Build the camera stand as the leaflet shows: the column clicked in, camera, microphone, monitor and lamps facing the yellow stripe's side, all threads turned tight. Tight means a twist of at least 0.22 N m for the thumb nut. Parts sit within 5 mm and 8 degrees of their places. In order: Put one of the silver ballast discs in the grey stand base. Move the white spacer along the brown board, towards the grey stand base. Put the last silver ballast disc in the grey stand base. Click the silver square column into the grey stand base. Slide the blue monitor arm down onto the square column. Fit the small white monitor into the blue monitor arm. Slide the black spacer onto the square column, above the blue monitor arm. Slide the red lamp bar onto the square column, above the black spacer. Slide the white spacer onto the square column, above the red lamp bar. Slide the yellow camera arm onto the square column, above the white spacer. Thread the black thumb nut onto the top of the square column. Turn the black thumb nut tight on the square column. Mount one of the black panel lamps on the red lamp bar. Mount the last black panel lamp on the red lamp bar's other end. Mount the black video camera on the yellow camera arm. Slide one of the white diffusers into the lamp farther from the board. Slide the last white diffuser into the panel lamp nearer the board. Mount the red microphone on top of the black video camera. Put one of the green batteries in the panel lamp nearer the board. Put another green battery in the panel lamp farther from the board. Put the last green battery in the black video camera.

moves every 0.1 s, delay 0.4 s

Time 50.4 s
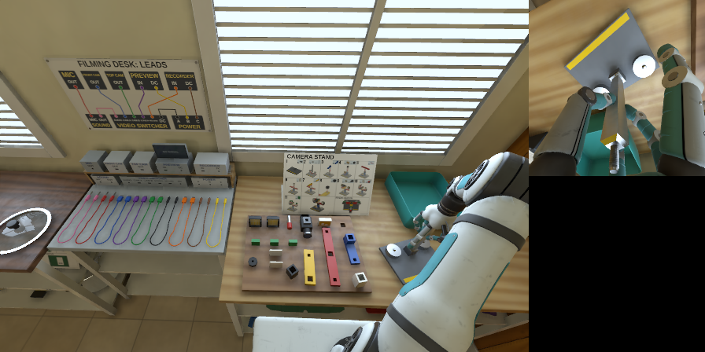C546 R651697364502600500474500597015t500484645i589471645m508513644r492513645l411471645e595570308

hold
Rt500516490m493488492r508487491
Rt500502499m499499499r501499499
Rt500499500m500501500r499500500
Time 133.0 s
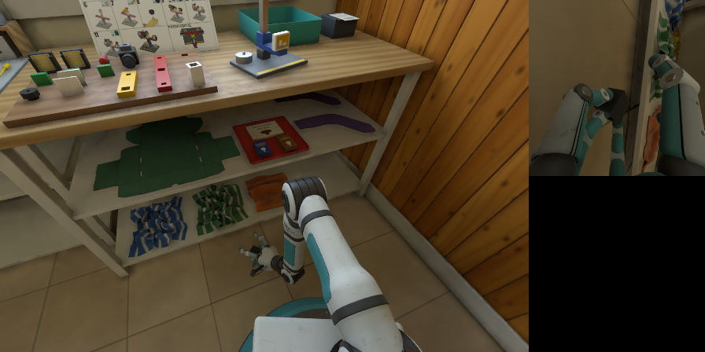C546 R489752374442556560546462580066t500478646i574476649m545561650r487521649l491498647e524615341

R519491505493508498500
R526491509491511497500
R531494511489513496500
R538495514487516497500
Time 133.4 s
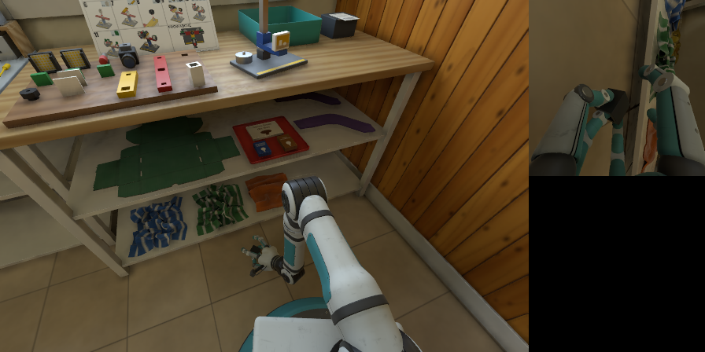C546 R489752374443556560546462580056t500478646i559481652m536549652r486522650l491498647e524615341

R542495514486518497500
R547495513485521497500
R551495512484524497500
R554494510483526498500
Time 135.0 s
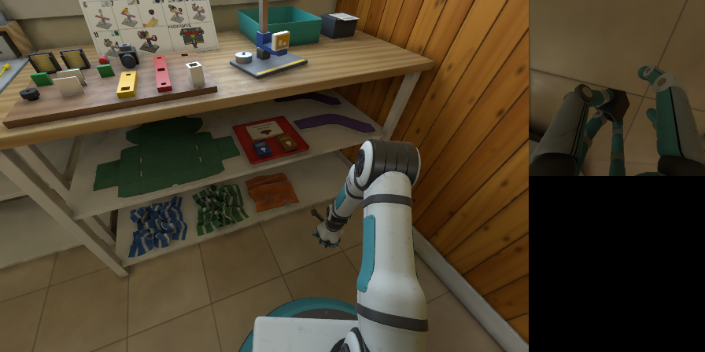C546 R567736379502599513596501473056t500478646i559481652m535549652r486522650l491498647e559580333

R516466489486526508500
R513466490488523508500
R511467492489520507500
R510469493490517506500
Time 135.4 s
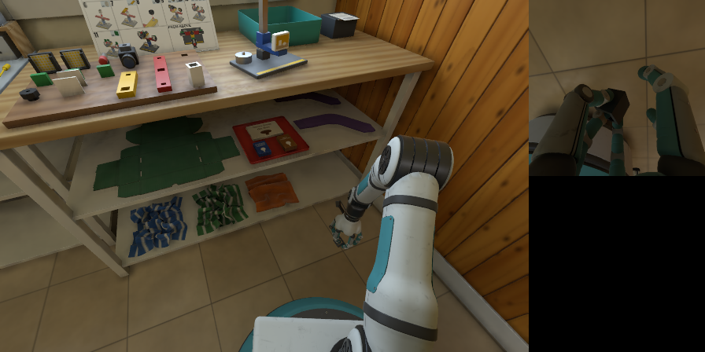C546 R580722372491599488570497428056t500478646i559481652m535549652r486522650l491498647e568575327

R508472493491515506500
R505476495493512506500
R504481496494509505500
R502489498
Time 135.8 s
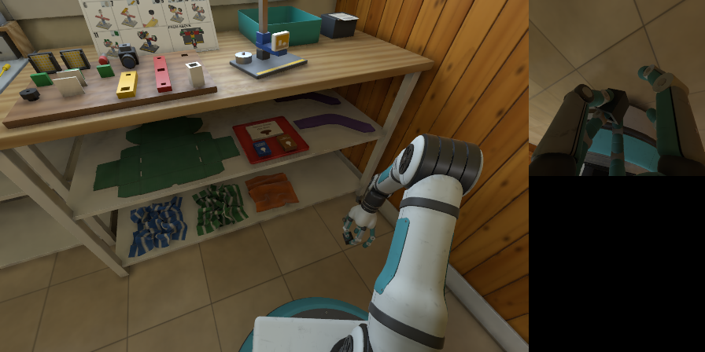C546 R584709368476595478545490411056t500478646i559481652m535549652r486522650l491498647e574571322

hold
R500500499500500500500
hold
R500499499
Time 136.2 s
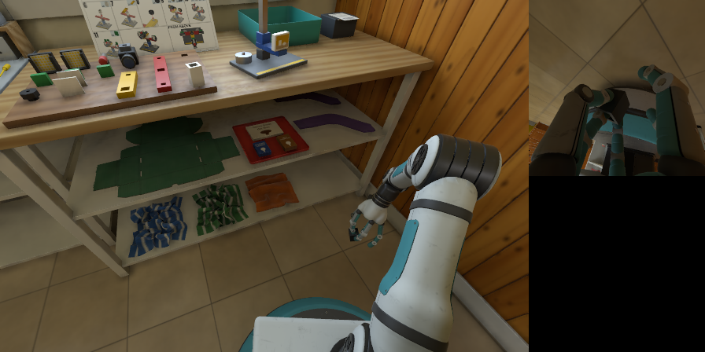C546 R587698365463589473528483406056t500478646i559481652m535549652r486522650l491498647e577569319

hold
R500498500
R500496500
R500492500e500493500
R500487500e500488501
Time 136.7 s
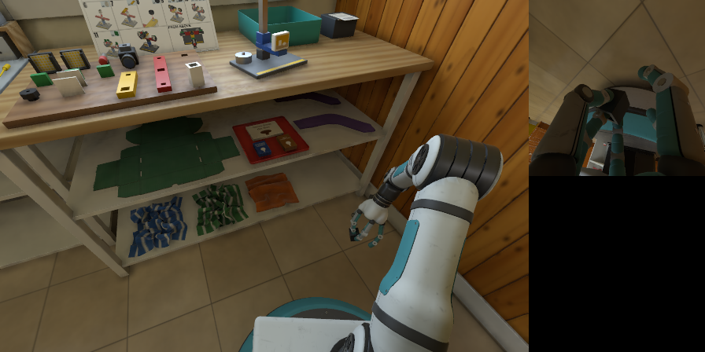C546 R587698365463589473528483406056t500478646i559481652m535549652r486522650l491498647e578569319

R500484500e500485501
R500481499e500483500
R500477499e500480499
R500475500e499478499
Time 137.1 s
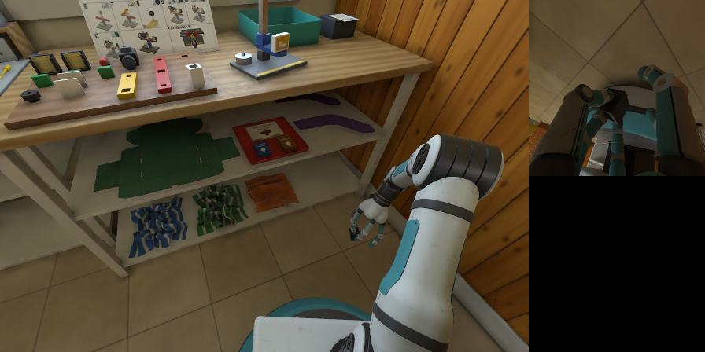C546 R587697365463589473528483406056t500478646i559481652m535549652r486522650l491498647e578569319

R500477500e500479500
R500478500e500480501
R500478500e500480500
R500479499e500481500
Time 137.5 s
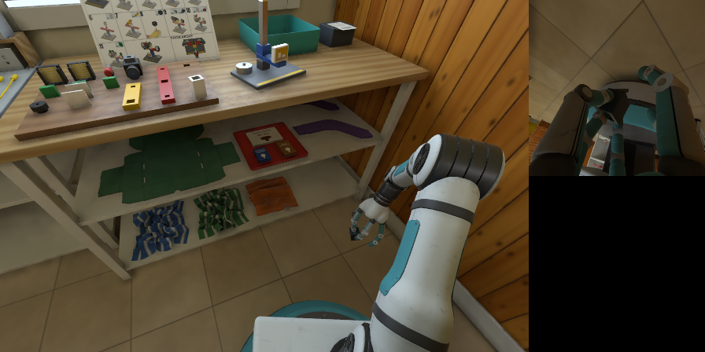C546 R587696365463589473528483406056t500478646i559481652m535549652r486522650l491498647e577569318

R500480499e500481500
R500481500e500482501
R500481500e500482501
R500479499e500481500
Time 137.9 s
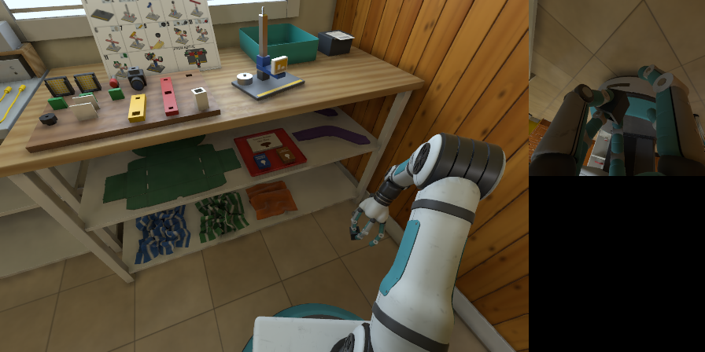C546 R587695365463589473528483406056t500478646i559481652m535549652r486522650l491498647e577568318

R500479499e500481500
R500480500e500481501
R500481500e500481502
R500479500e500480501
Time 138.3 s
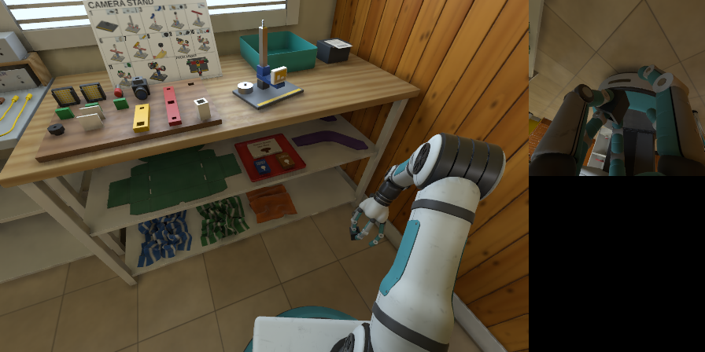C546 R587696365463589473528483406056t500478646i559481652m535549652r486522650l491498647e577569318

R500478499e500480500
R500479499e500480500
R500479499e500480500
R500479500e500481501
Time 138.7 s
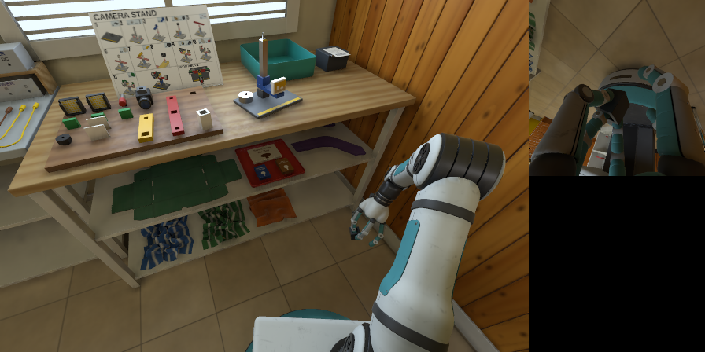C546 R587696365463589473528483406056t500478646i559481652m535549652r486522650l491498647e577568318

R500480500e500481501
R499479500e500480501
R499478499e500479500
R500478499e500480500
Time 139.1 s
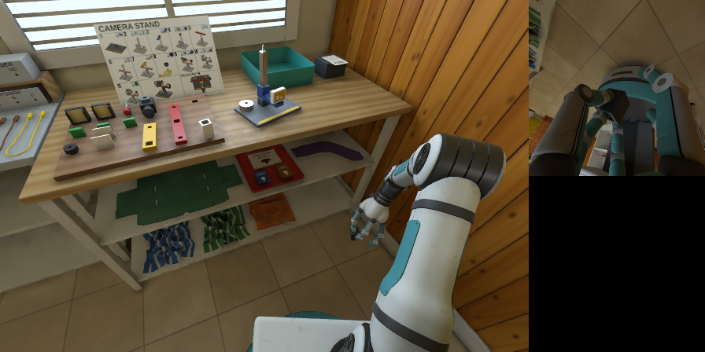C546 R587696365463589473528483406056t500478646i559481652m535549652r486522650l491498647e577569318

R501478499e500481500
R500480500e500482501
R500480500e500481501
R500479499e500480501
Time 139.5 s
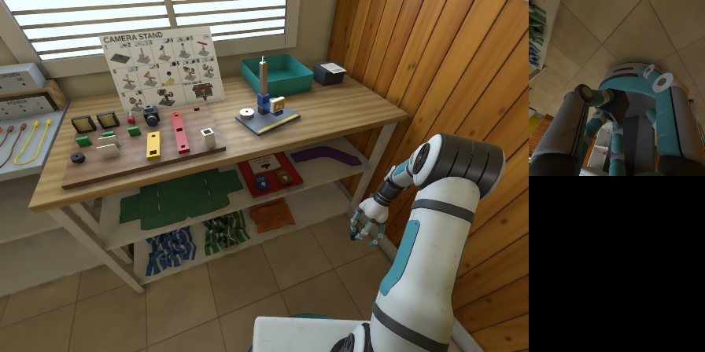C546 R587696365463589473528483406056t500478646i559481652m535549652r486522650l491498647e577569318

R500478499e500479500
R500478499e500480501
R500479500e500480501
R500480500e500481501
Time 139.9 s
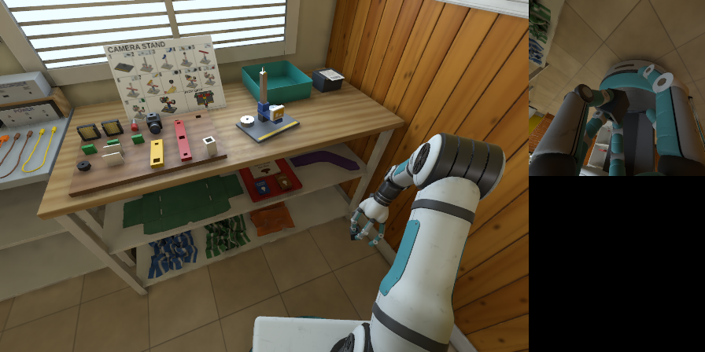C546 R587696365463589473528483406056t500478646i559481652m535549652r486522650l491498647e577568318

R500482499e501482501
R500485499e501484503
R500489499e501489502
R500493500e500494501
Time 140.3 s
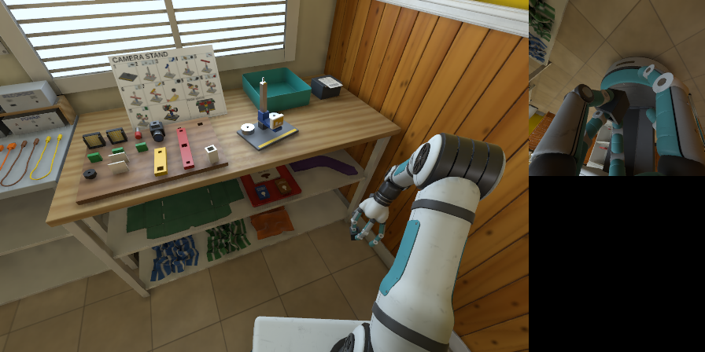C546 R587696365463589473528483406056t500478646i559481652m535549652r486522650l491498647e577569318

hold
hold
hold
R500497499
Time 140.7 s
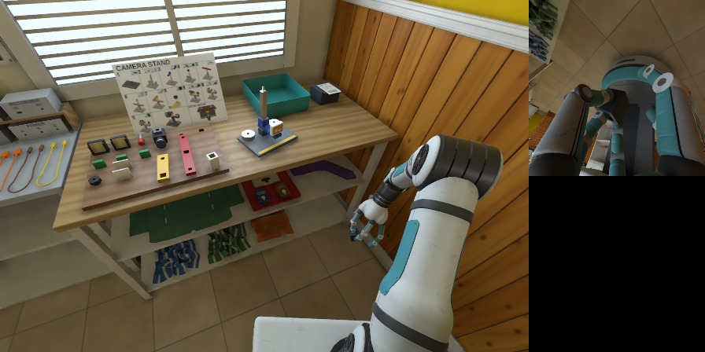C546 R587698365463589473528483406056t500478646i559481652m535549652r486522650l491498647e578569319

R500494499e500496500
R500490499e500492500
R500487499e500488501
R499484499e500485501
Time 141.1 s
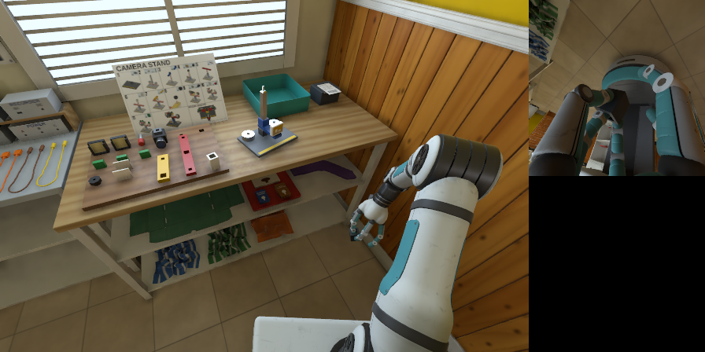C546 R587698365463589473528483406056t500478646i559481652m535549652r486522650l491498647e578569319

R500480500e500482501
R500477500e500479500
R500474499e499477499
R500474499e499477498
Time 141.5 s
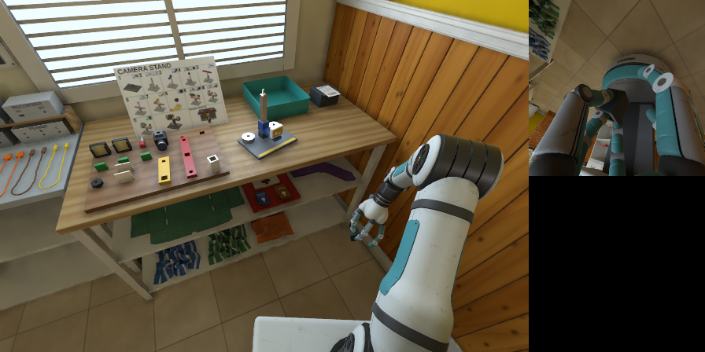C546 R587697365463589473528483406056t500478646i559481652m535549652r486522650l491498647e578569319

R500477499e500480500
R500479499e500481501
R500479500e500481501
R500478500e500480500
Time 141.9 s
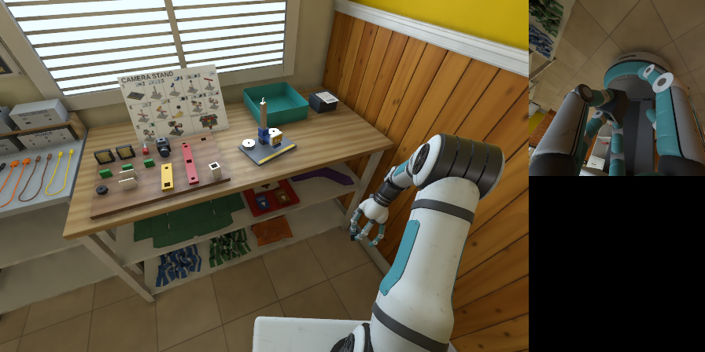C546 R587696365463589473528483406056t500478646i559481652m535549652r486522650l491498647e577568318

R500478499e500480500
R500479499e500481501
R500480499e500481501
R500479499e500481501
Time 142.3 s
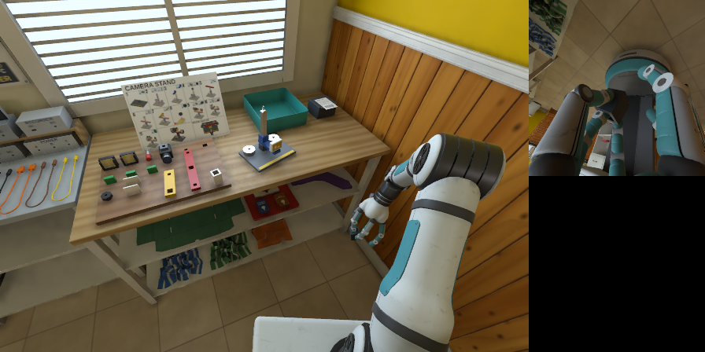C546 R587696365463589473528483406056t500478646i559481652m535549652r486522650l491498647e577569318

R499479499e500481501
R500480499e500481501
R500478499e500480500
R500478500e500480500
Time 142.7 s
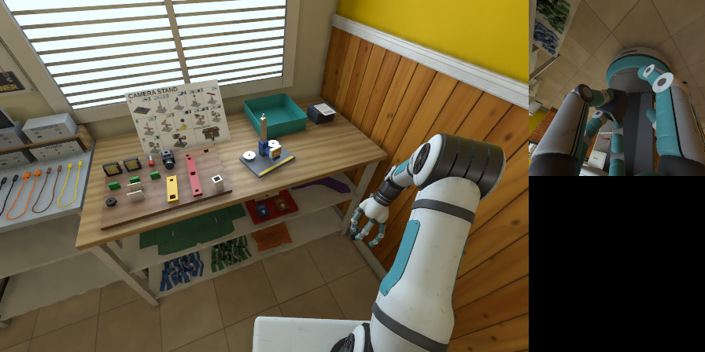C546 R587696365463589473528483406056t500478646i559481652m535549652r486522650l491498647e577569318

R500479500e500481501
R500481499e501482501
R500479499e500481500
R500479499e500481500
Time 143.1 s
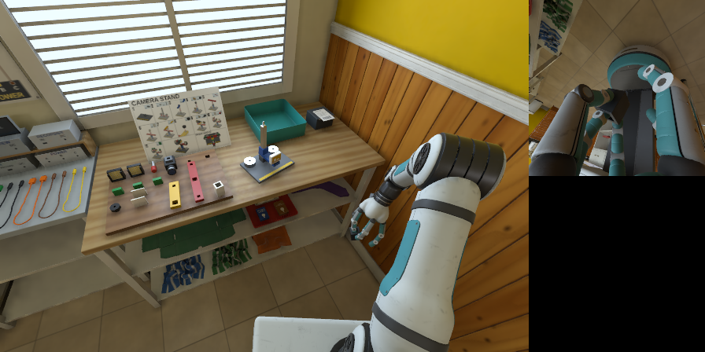C546 R587695365463589473528483406056t500478646i559481652m535549652r486522650l491498647e577569318

R500480499e500481501
R500480499e500481501
R500479499e500480500
R500478499e500480500
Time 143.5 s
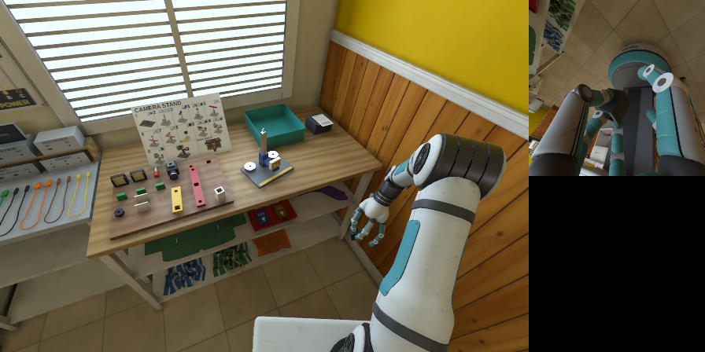C546 R587695365463589473528483406056t500478646i559481652m535549652r486522650l491498647e577569318

R500479499e500481501
R500480499e500482501
R499480499e500482501
R499480499e500481501
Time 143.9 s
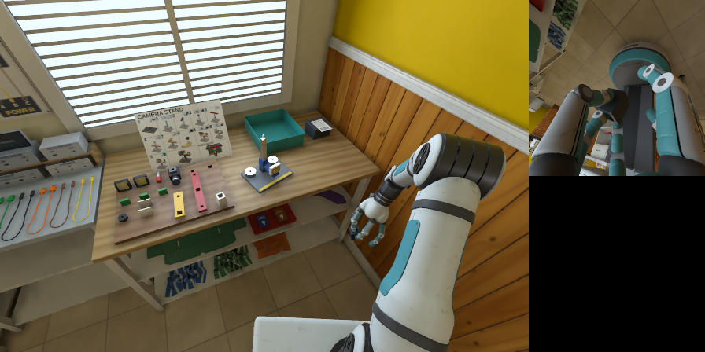C546 R587696365463589473528483406056t500478646i559481652m535549652r486522650l491498647e577569318

R500479499e500480501
R500479499e501480501
R500479499e501481501
R500482499e501483502
